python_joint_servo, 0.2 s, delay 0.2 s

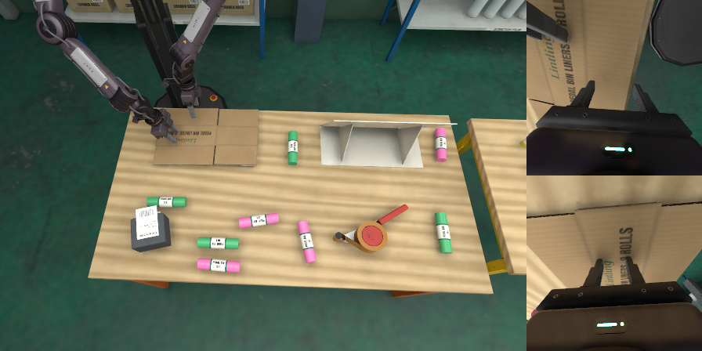R joints 42 13 -73 44 -44 -15 28, 506 -44 24, 10 31 -94, -95 32 0, 40. L joints 66 14 -128 78 -37 -25 -135, 411 68 42, 20 -3 -98, -93 31 -19, 70. Torso joints 934. Base. Camera 1284 114 1153, -39 12 -91, 31 95 -1
right.servo_j([0.729, 0.227, -1.277, 0.773, -0.760, -0.265, 0.481])
right.gripper.move(0.040)
left.servo_j([1.154, 0.242, -2.227, 1.366, -0.646, -0.428, -2.348])
left.gripper.move(0.070)
torso.move(0.934)
base.move(0.000, 0.000, 0.000)

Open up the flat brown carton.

right.servo_j([0.724, 0.211, -1.286, 0.733, -0.750, -0.256, 0.467])
right.gripper.move(0.041)
left.servo_j([1.134, 0.226, -2.232, 1.323, -0.631, -0.414, -2.361])
torso.move(0.933)
